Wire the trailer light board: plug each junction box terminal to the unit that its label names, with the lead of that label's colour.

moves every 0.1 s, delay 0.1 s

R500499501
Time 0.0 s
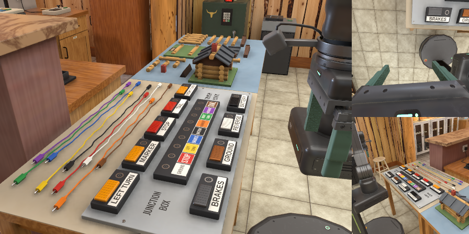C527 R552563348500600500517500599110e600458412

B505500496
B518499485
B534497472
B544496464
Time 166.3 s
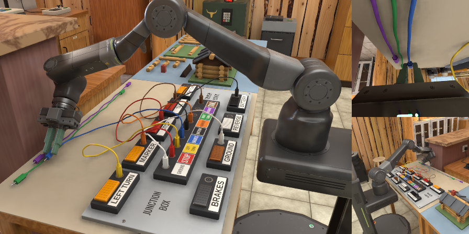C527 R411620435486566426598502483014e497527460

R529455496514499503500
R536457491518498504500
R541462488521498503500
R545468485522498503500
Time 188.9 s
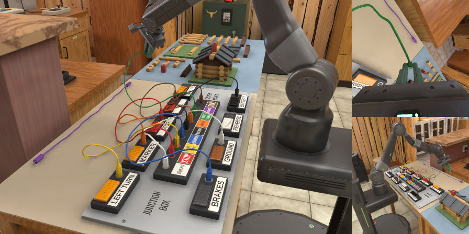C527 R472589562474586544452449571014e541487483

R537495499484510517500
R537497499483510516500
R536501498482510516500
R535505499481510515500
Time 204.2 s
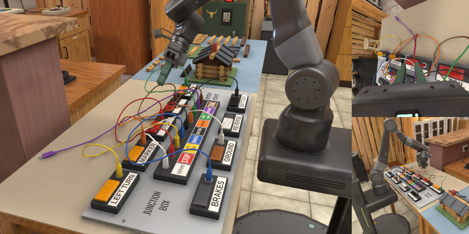C527 R482593489456573448512562577022e553479476

R468498482485526486500
R469499482484526486500
R469500481484526487500
R468500481483526487500
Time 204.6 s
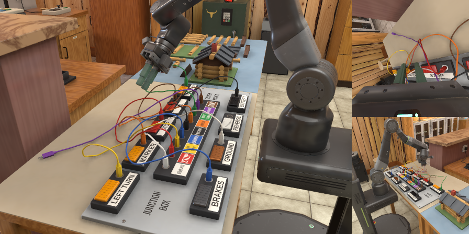C527 R468593480451571450552570549022e548481473

R468500482483525486500
R468501482483525486500
R469503481483525487500
R469504481482525487500
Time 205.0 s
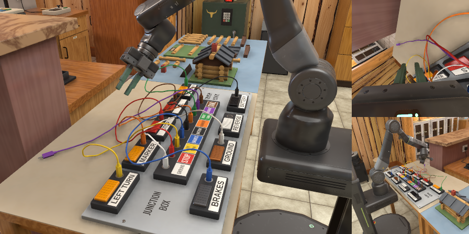C527 R454594472448570451577563506022e540484470

R469504482482525487500
R470505482482525487500
R470507482481525488500
R469509482480524488500
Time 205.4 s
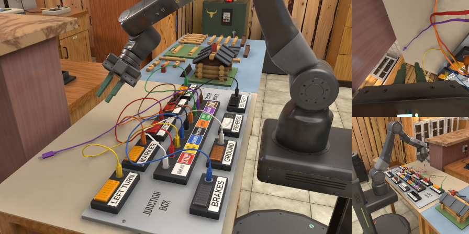C527 R440597464443567452582542461022e532488467

R470511483480524487500
R470515482481524488500
R468521480482522489500
R469527481485518491500
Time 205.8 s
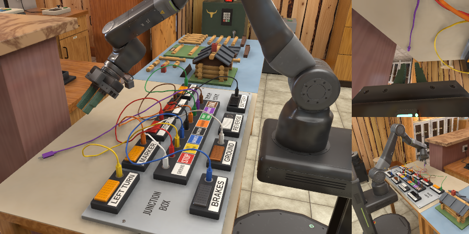C527 R428602457440565454570514430022e525493464

R474531485491511494500
R483530489496505498500
R491526494
R496517497
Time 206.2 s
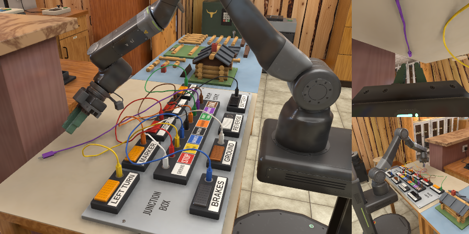C527 R417617450439565455559500420022e511506462

hold
R501500500
R501499500
hold
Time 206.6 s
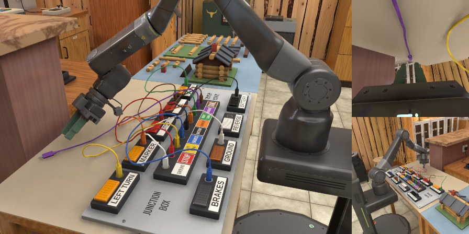C527 R417619450438564455560500420022e510507462

R496501497499500500500
R489505492
R482509487
R479512485500499500500
R481514486
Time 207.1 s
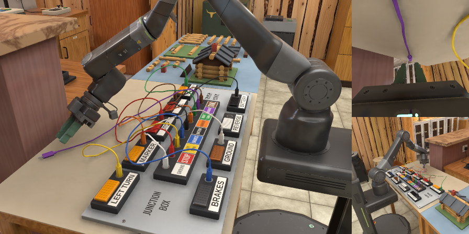C527 R411622446439564454560499420022e505513459

R485514489
R490512493
R496511496
R499507499
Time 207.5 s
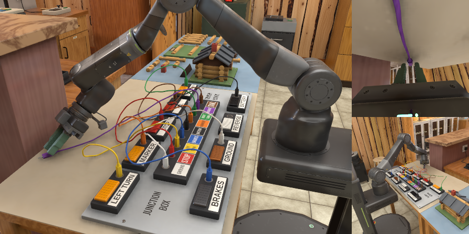C527 R405628441439564454560499420022e501519457

R500502500
hold
R500500500500500500479
hold
hold
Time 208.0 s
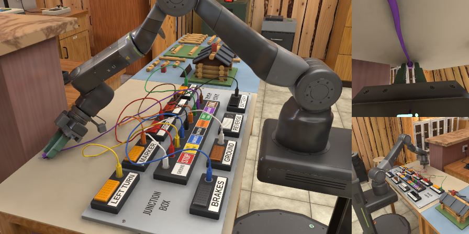C527 R404629441439564454560499420021e501520457

hold
hold
hold
hold
hold
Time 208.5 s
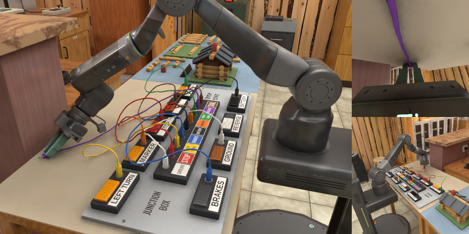C527 R404629441439564454560500420014e501520457

hold
R503491501
R506481502
R511471504501500499500
R516466506501500498500
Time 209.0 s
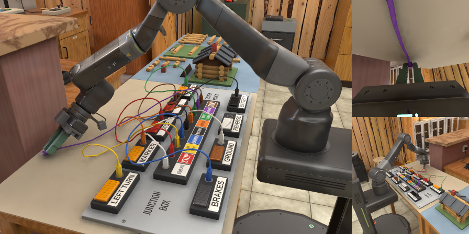C527 R406624442439564454560499420014e504514457

R524462509502500495500
R532460512504500492500
R539461513506500488500
R544465515508501485500
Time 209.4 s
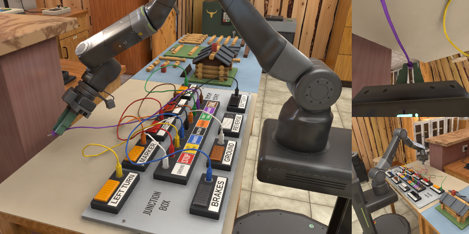C527 R415610446444570456560498420014e514503456

R548470516509501484500
R551474517509501483500
R554478518509501483500
R556482518509501483500
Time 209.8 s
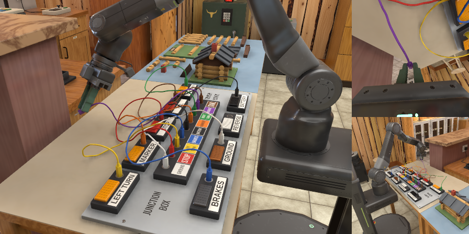C527 R438595454463587468558494419014e533486454

R557485519510501482500
R558488519511501482500
R559490519511501482500
R559492519510501482500
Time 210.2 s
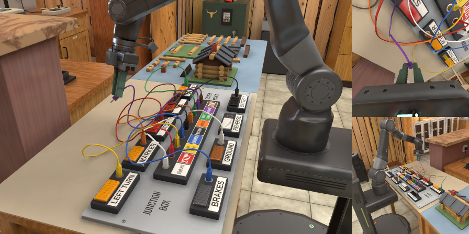C527 R462589462486597482555493417014e546479453

R559494520510501482500
R559496520511501482500
R559497519512501482500
R558498519512501482500
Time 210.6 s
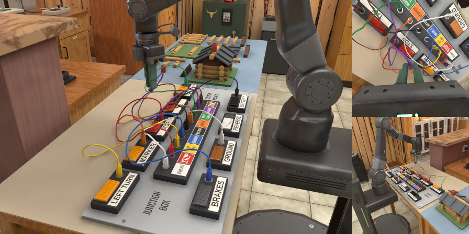C527 R484587470508600496552492415014e553476452

R558500519511501482500
R558502519511501483500
R558506518512501483500
R557510518512501483500
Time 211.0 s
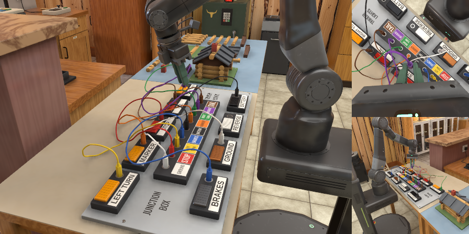C527 R512588480535593514548495412014e559474452

R555515518511500484500
R553521517510500486500
R546528515507500491500
R538533512504500495500
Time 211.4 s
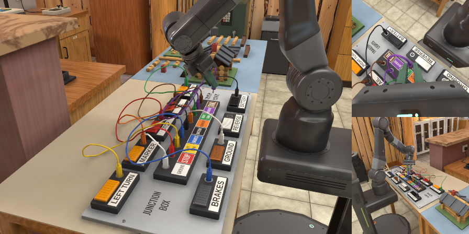C527 R535596488554579528547499412014e553476453

R528534509502501497500
R517533506501500499500
R509528503
R504522500
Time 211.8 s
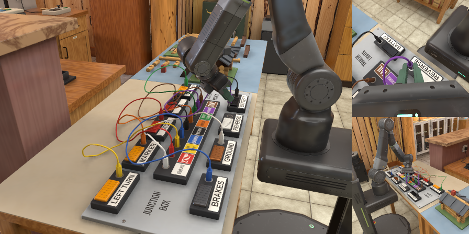C527 R545609491557576530547500411014e544480455

R502515500
R500510500
R500507500
R500506500
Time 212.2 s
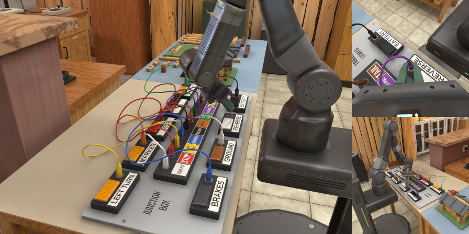C527 R546616492557577530547500412014e536485456

R501504500
hold
hold
R501505500
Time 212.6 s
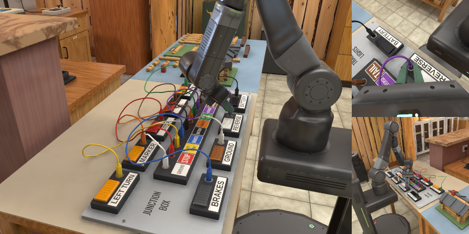C527 R546618492557577530547500412014e534486457

R501509500
R501510500
R501511500
R501509500
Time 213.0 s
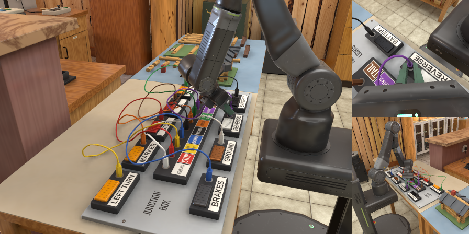C527 R546620492557576531547500412014e531488457

R501506500
R501503500
R501499500
hold
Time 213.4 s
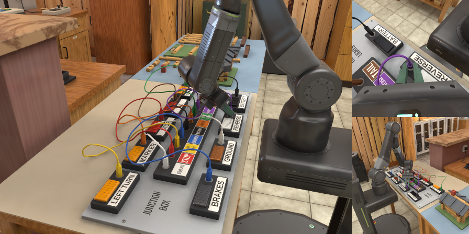C527 R546620492557576530547500412014e531488457

hold
hold
R501499500500500500510
R501499500500500500508
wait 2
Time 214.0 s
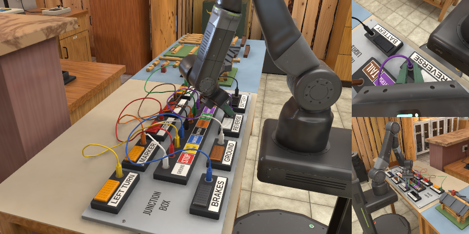C527 R546620492557577530547500412024e532487457

R499498499500500500517
R496491498
R492483496
R491472495
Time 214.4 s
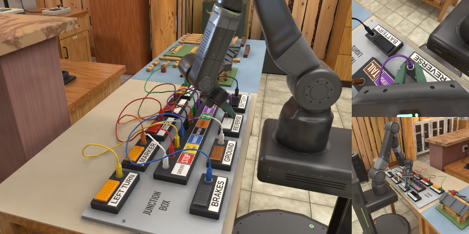C527 R545619491557577530547500412022e533486456

R491463495499501502500
R493455496496500508500
R495449497492500515500
R498450498491500517500
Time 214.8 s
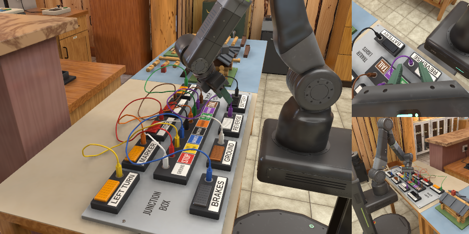C527 R540600489550583527547500412041e562473453

R499456499492500516500
R499465500494500511500
R500473500496500507500
R500486500
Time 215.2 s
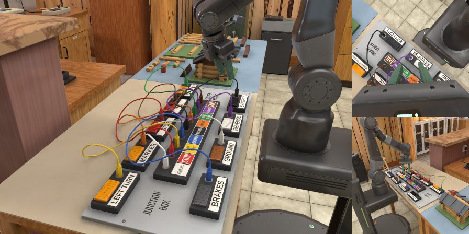C527 R540583489531594516547500412041e588469451

R500496500
R499500500
hold
hold
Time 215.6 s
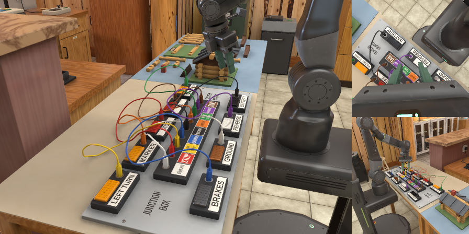C527 R540580488530594516547500412041e589469451

hold
hold
R499500500
hold
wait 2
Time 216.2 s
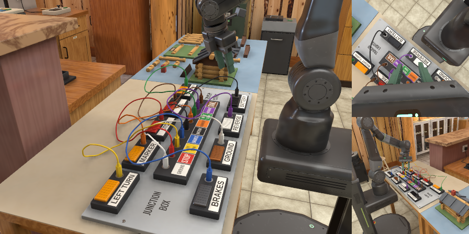C527 R540580489530594516547500412041e588469451

hold
hold
hold
hold
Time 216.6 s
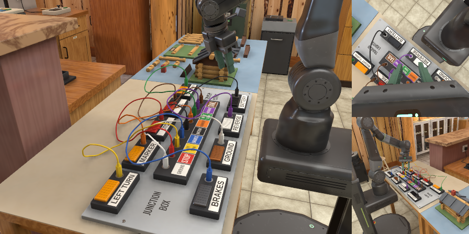C527 R540580489530594516547500412041e588469451

hold
hold
hold
hold
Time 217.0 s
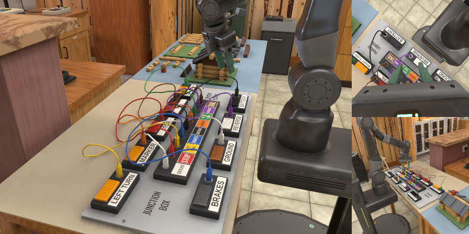C527 R540580489530594516547500412041e588469451

done
